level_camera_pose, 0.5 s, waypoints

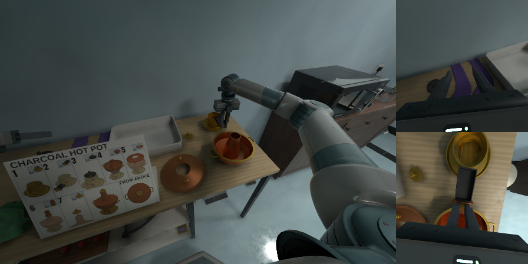R 151 500 633, -1 100 1, 98 0 19, 15. L -700 401 441, -4 59 81, 99 -6 10, 64. Base. Camera 615, 0 65 76, 100 0 0
R538625408499600501598500519015 L325600360496559581599494510064 B500500500

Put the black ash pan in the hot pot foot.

R538625408499600501598501519000 L282636364472550582595500532064
